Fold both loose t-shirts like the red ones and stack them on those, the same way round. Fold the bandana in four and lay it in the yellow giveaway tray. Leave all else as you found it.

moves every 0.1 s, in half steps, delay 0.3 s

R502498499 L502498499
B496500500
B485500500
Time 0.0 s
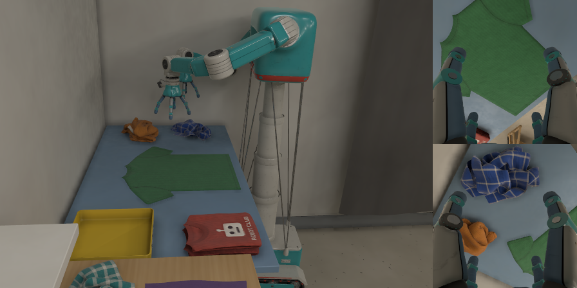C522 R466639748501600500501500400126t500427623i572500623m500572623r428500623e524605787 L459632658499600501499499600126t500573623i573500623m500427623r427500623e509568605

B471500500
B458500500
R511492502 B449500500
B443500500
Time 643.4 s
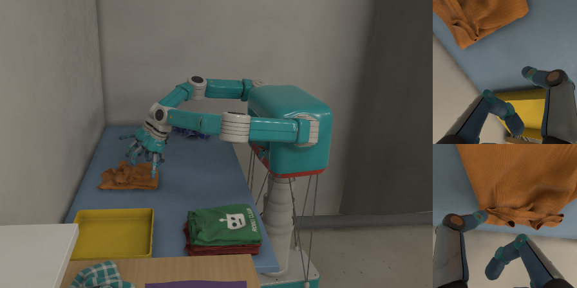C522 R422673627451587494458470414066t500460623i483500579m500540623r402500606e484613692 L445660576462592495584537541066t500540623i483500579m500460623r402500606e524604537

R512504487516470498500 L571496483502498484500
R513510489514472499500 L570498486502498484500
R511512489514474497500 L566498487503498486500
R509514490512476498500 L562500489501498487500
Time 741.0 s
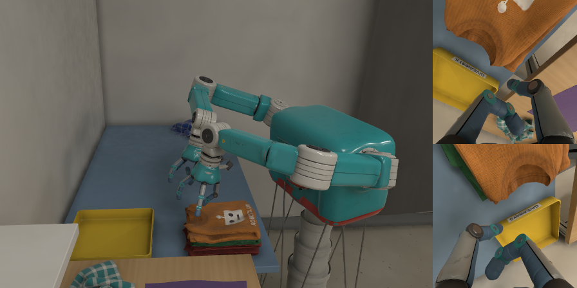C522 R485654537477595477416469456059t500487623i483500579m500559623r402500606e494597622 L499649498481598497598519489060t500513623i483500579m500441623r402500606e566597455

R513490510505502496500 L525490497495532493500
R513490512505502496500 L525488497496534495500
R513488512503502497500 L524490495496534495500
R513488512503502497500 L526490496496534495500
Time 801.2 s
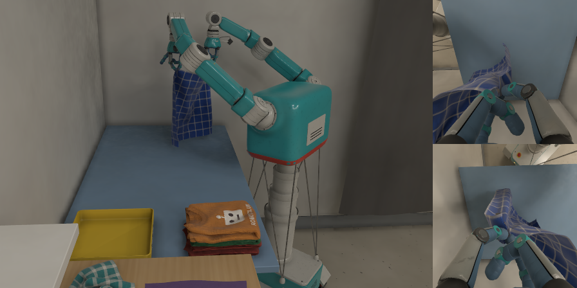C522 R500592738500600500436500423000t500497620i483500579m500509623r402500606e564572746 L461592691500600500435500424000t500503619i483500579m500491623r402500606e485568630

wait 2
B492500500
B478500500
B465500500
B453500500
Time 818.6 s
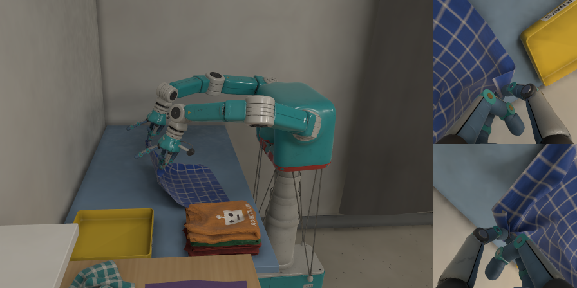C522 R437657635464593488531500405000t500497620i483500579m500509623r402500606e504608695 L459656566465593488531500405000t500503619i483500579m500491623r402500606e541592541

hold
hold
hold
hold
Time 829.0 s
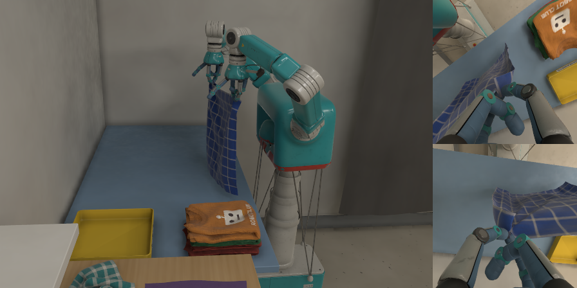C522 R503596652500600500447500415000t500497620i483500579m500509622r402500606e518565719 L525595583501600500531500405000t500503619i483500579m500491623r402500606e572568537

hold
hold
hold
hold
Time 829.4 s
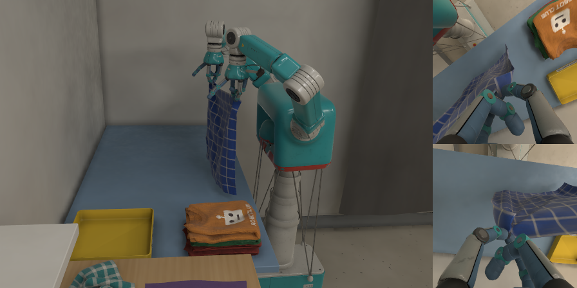C522 R503596652500600500447500415000t500497620i483500579m500509622r402500606e518565719 L525595583501600500531500405000t500503619i483500579m500491623r402500606e572568537

hold
hold
hold
hold
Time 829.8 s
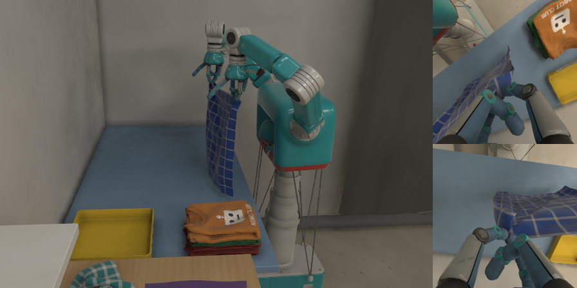C522 R503596652500600500447500415000t500497620i483500579m500509622r402500606e518565719 L525595583501600500531500405000t500503619i483500579m500491623r402500606e572568537

hold
hold
hold
hold
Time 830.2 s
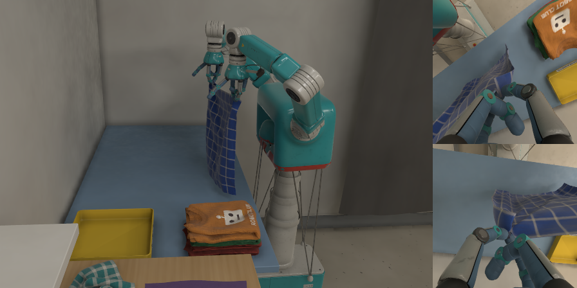C522 R503596652500600500447500415000t500497620i483500579m500509622r402500606e518565719 L525595583501600500531500405000t500503619i483500579m500491623r402500606e572568537

hold
hold
hold
hold
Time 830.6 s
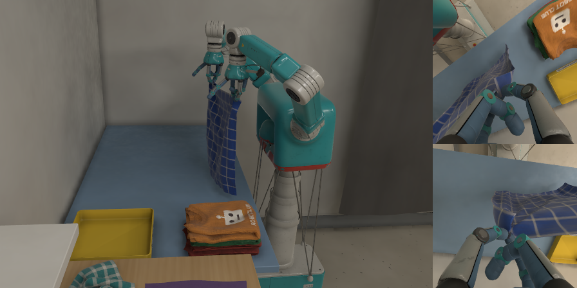C522 R503596652500600500447500415000t500497620i483500579m500509622r402500606e518565719 L525595583501600500531500405000t500503619i483500579m500491623r402500606e572568537

hold
hold
hold
hold
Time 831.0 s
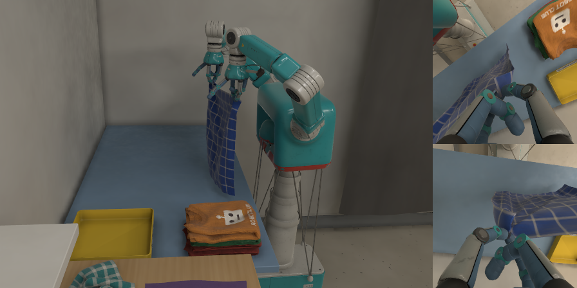C522 R503596652500600500447500415000t500497620i483500579m500509622r402500606e518565719 L525595583501600500531500405000t500503619i483500579m500491623r402500606e572568537

hold
hold
hold
hold
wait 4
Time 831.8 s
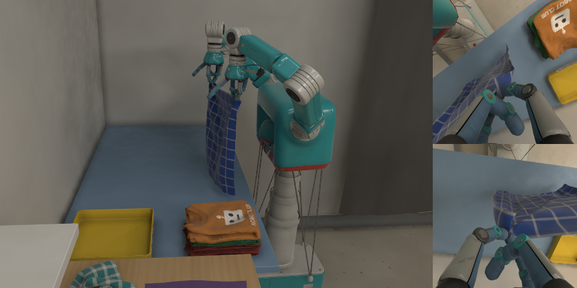C522 R503596652500600500447500415000t500497620i483500579m500509622r402500606e518565719 L525595583501600500531500405000t500503619i483500579m500491623r402500606e572568537

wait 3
R492506497 L493506498501500502500
R483516496 L485516495
R478524493 L480524493
R475526490 L476528492499500503500
R472528489 L471530492
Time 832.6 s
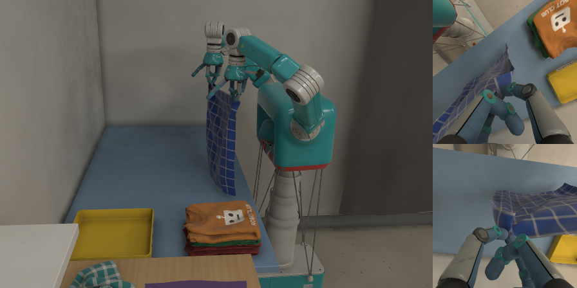C522 R502597651500600500447500415000t500497620i483500579m500509622r402500606e517565719 L524596583500600500531500405000t500503619i483500579m500491623r402500606e572568536

R468530489499500503500 L470530488499500503500
R463532489497500503500 L464532486498500505500
R461534487498500505500 L461532487498500507500
R460536486498500507500 L458536486498500507500e487508501
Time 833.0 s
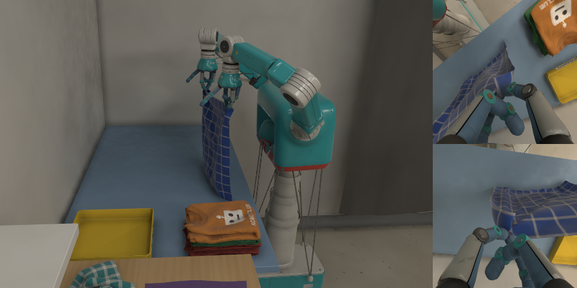C522 R495603649499600500447500415000t500497620i483500579m500509622r402500606e514569717 L518603581499600500531500405000t500503619i483500579m500491623r402500606e570570536

R457538484497498508500e490518487 L456538485498500507500e486508501
R453540484497496508500 L453540484497500508500e483510500
R453542484499492509500 L453542484497500508500
R450544483499488509500 L452544482497500510500
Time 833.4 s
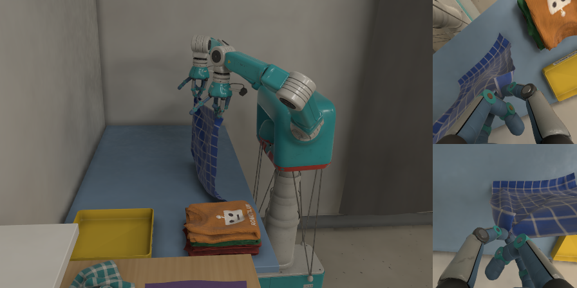C522 R486612646496600499447496415000t500497620i483500579m500509622r402500606e511574714 L508611578495600499531500405000t500503619i483500579m500491623r402500606e567573535

R450544483497486510500 L450544483497500510500
R450544483498484511500 L450544483497500510500
R449544485498484511500 L449546484497500510500
R450544483498484511500 L450544483495500510500
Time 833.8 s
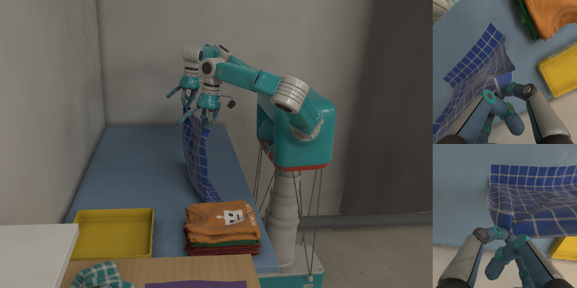C522 R474623642489599496455492411000t500497620i483500579m500509622r402500606e508581710 L496622574488599496531500405000t500503619i483500579m500491623r402500606e561576535

R450544483501484513500 L450544483495500510500
R450542483501484513500 L450542483496500512500e479512506
R452542482499484513500 L453542484496500512500
R454540486499486513500 L454538486496500512500
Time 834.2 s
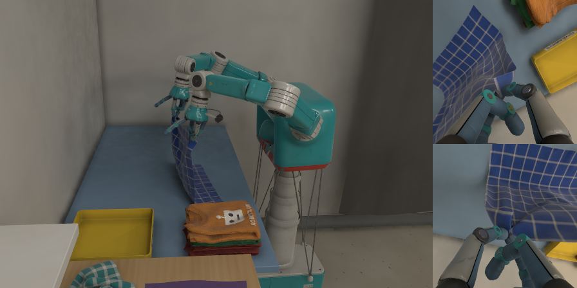C522 R462633639481598494467488406000t500497620i483500579m500509622r402500606e505589706 L484632570481598494531500405000t500503619i483500579m500491623r402500606e556581536

R454538486501486513500 L456538485495500510500
R457536484500486511500 L457536484497500510500
R460534486500486511500 L460534486498500511500
R463530489501486513500 L463530489496500512500
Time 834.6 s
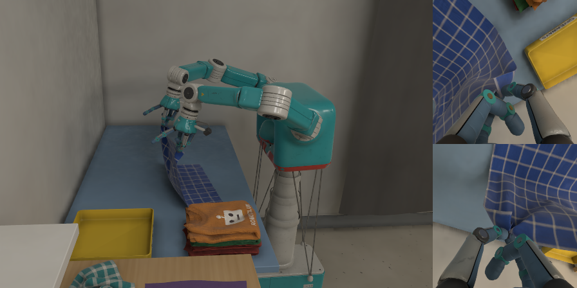C522 R451643635473596491479486403000t500497620i483500579m500509622r402500606e505596701 L473641567473596491531500405000t500503619i483500579m500491623r402500606e551584537

R465528488502486512500 L467528487495500510500
R470524488502488510500 L470526488497500508500
R472524489502490510500 L472524489498500507500
R476520492502492510500 L476518492498500507500e488508507
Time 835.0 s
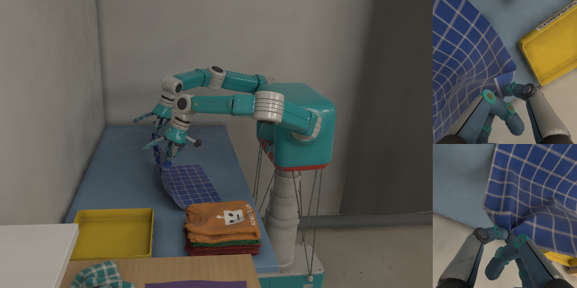C522 R442650632467594489491485401000t500497620i483500579m500509622r402500606e505603695 L464649564466593489531500405000t500503619i483500579m500491623r402500606e546588538

R480514493501492508500 L481514495498500507500
R490506495 L489506498498500505500
R497500499 L497500499
hold
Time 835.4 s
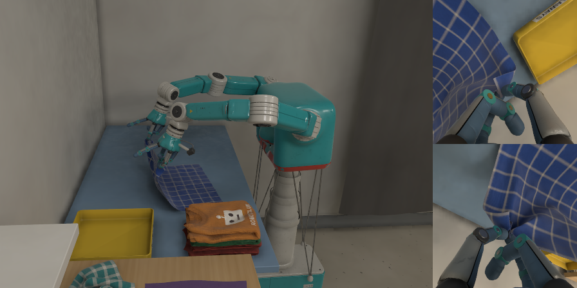C522 R436655630462592488499486401000t500497620i483500579m500509622r402500606e507609690 L458654562461591488531500405000t500503619i483500579m500491623r402500606e543591539

hold
hold
hold
hold
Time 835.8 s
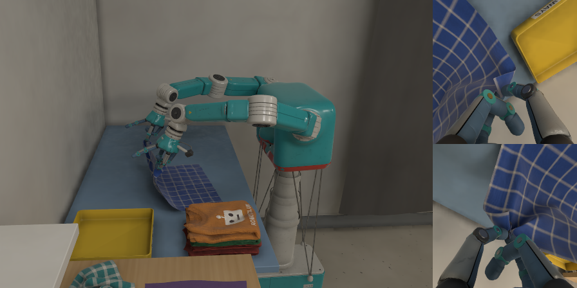C522 R436656630461591488499486401000t500497620i483500579m500509622r402500606e507609689 L458654562461591487531500405000t500503619i483500579m500491623r402500606e543591539

hold
hold
hold
hold
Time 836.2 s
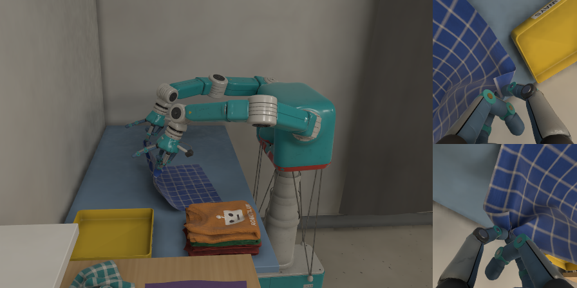C522 R436656630461591488499486401000t500497620i483500579m500509622r402500606e507609689 L458654562461591487531500405000t500503619i483500579m500491623r402500606e543591539

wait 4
R515496505501498497500 L515498505501500497500
R527496509503498492500e489482526 L527498509503500492500
R535494512505498490500e490476525 L535494512505500490500
R539494513506496489500 L539494513504500488500
R544496515506494487500 L544498515504500488500
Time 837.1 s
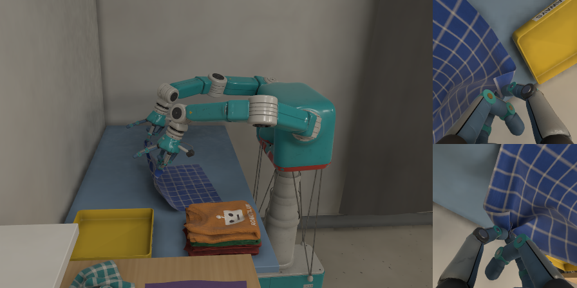C522 R438656631464592488500487401000t500497620i483500579m500509622r402500606e506607692 L460654563463592488531500405000t500503619i483500579m500491623r402500606e544591539

R549496515505494485500 L549498515505500485500
R554496518506494487500 L553498516505500485500
R557498519508492486500 L556500517505500485500
R559504520508492486500 L559504520505500485500
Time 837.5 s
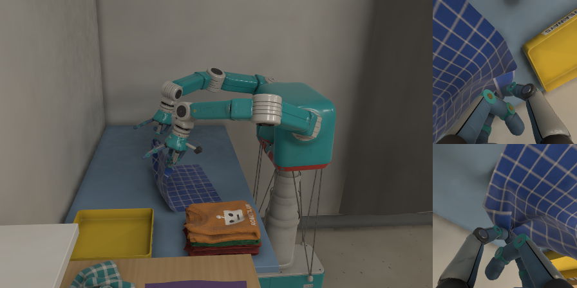C522 R446655634472595491502491400000t500497620i483500579m500509622r402500606e504604697 L468654565471595491531500405000t500503619i483500579m500491623r402500606e546589537

R561512519505492485500e493490531 L560510522505500485500e516494492
R561520519505490485500 L562520521505500485500e516496492
R559524520506490487500 L561526519505500485500e512502491
R557528519506490489500 L559528518504500488500
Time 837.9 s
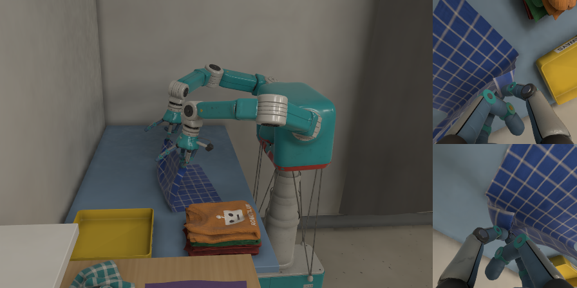C522 R460657638483598494508496400000t500497620i483500579m500509622r402500606e501600706 L482656570483598495531500405000t500503619i483500579m500491623r402500606e551588534

R552528518505492490500 L554530518505498490500
R549532515505492490500 L550532517505500490500
R546534514503492492500 L544534515503500492500
R541536512502494493500 L539536513502500493500
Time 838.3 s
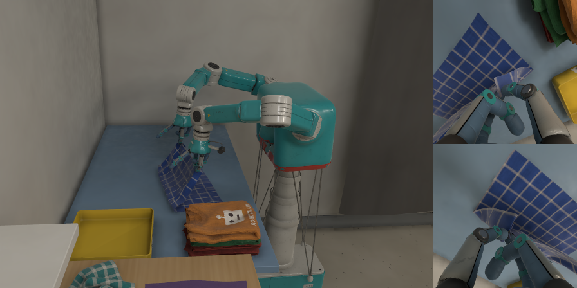C522 R473663642492600497514499401000t500497620i483500579m500509622r402500606e500601712 L495663574492600498531500405000t500503619i483500579m500491623r402500606e554589532

R537536511502494493500 L537536511502500493500
R530534510502494495500 L532536511
R527532509503496497500 L527534509501500497500
R524530506501498497500 L523528508501500497500
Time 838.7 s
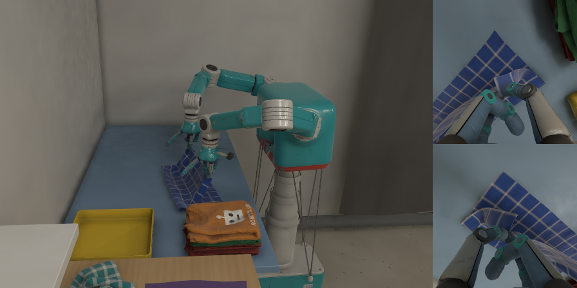C522 R482672645498600499519499402000t500497620i483500579m500509622r402500606e498604715 L504671577498600499531500405000t500503619i483500579m500491623r402500606e554592531

R519524504499498498500e498506501 L517522506501500497500e494504502
R510512503 L510512505
R505500502
hold
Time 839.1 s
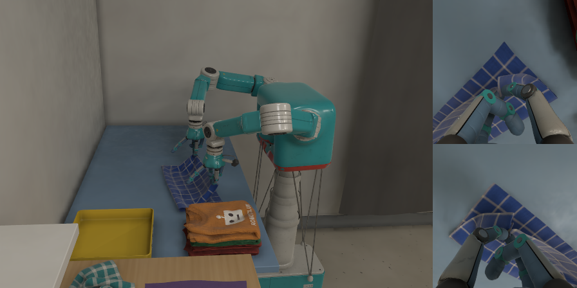C522 R486679646500600500522500402000t500497620i483500579m500509622r402500606e498607716 L508678578500600500531500405000t500503619i483500579m500491623r402500606e553594530

hold
R504504499510498503500 L504504500490500497500
R508512499519496505500 L510510503483500494500
R511516500525496510500 L513516506476500492500
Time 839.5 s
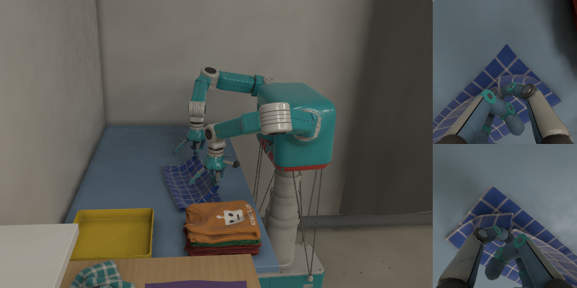C522 R487679646500600500522500402000t500497620i483500579m500509622r402500606e498607716 L509678579500600500531500405000t500503619i483500579m500491623r402500606e553594530

R513520499530496510500 L516520507469500491500
R514522499534496510500 L517520506466502490500
R514522499533496508500 L517520504468500489500
R513518499527496509500 L513518506473500491500
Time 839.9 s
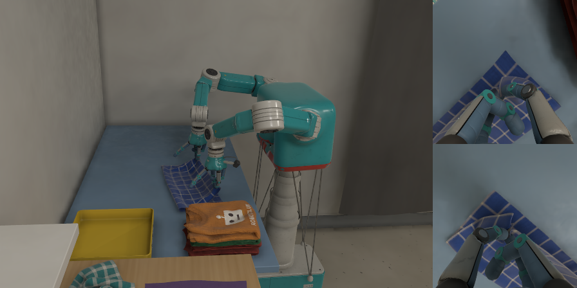C522 R489683647494598517524518405000t500497620i483500579m500509622r402500606e500608706 L511682579506598483531482407000t500503619i483500579m500491623r402500606e544594537

R511514500522496507500 L511514506478500493500
R505506502512498504500 L508506503488500496500
hold
hold
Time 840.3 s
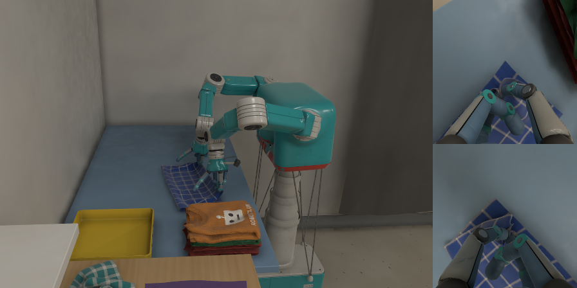C522 R491687647488592537525539412000t500497620i483500579m500509622r402500606e504611694 L514686580512592463528461412000t500503619i483500579m500491623r402500606e534596547

hold
R502498499 L502498499
R504500500 L504504500
R507506502 L507512502e494504507
R508508503 L508518503
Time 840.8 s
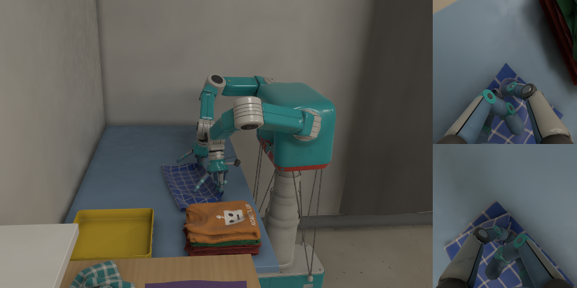C522 R491688647488591539525541412000t500497620i483500579m500509622r402500606e505611693 L514687580513591461528459413000t500503619i483500579m500491623r402500606e533596548

R508508505 L508520503
R506506504 L507516502
L504506500
hold
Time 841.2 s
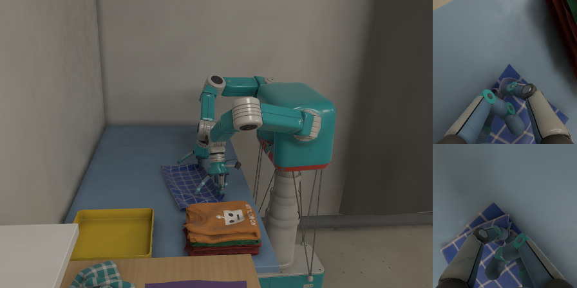C522 R492690648488591539525541412000t500497620i483500579m500509622r402500606e504612693 L516691580513591461528459413000t500503619i483500579m500491623r402500606e532598549

hold
Rt500493501m500506500
Rt500488502m500507500
Rt500488502m500507500
Rt500488501m500508501
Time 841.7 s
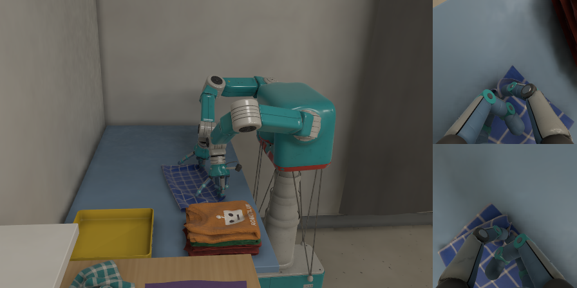C522 R492690648488591539525541412000t500496620i483500579m500509622r402500606e504612693 L516692580513591461528459413000t500503619i483500579m500491623r402500606e532598549

Rt500493499m500509501
Rt500497498
Rt500500498
hold
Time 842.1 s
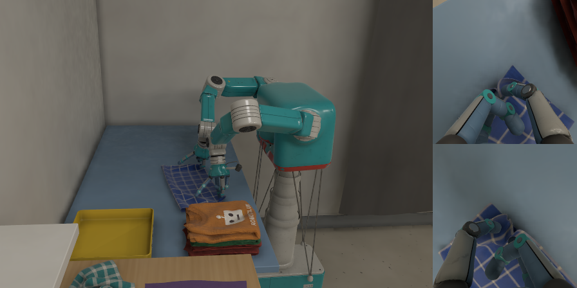C522 R492690648488591539525541412024t500481622i483500579m500519623r402500606e504612693 L516692580513591461528459413000t500503619i483500579m500491623r402500606e532598549

hold
Rt500499501
Rt500497503
Rt500496503
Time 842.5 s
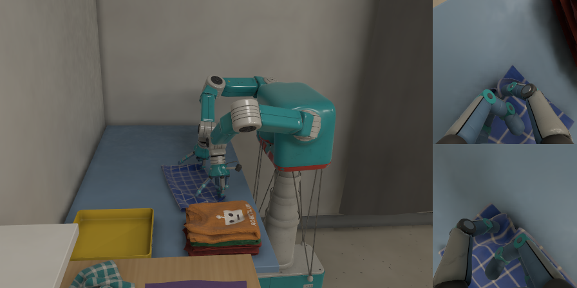C522 R492690648488591539525541412028t500481620i483500579m500523623r402500606e504612693 L516692580513591461528459413000t500503619i483500579m500491623r402500606e532598549

Lt500507501m500493500
Lt500512502
Lt500512502m500493500
Lt500512501m500493500
Lt500507499m500492500
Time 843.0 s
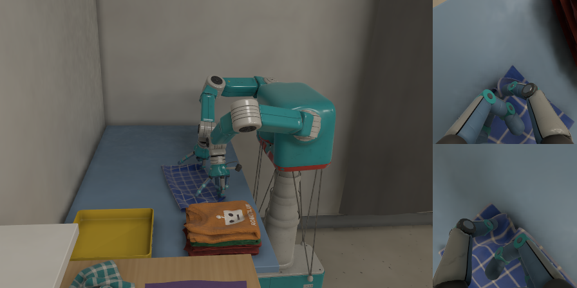C522 R492690648488591539525541412032t500477623i483500579m500523623r402500606e504612693 L516692580513591461528459413007t500508620i483500579m500488623r402500606e532598549

Lt500503498m500493500
hold
hold
Lt500501501
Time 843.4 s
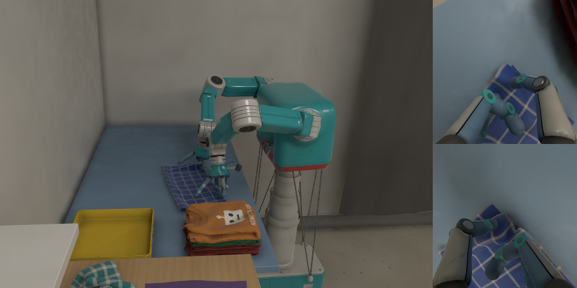C522 R492690648488591539525541412033t500477623i483500579m500523623r402500606e504612693 L516692580513591461528459413026t500519620i483500579m500479623r402500606e532598549

Lt500503502
Lt500505503
hold
Lt500502502
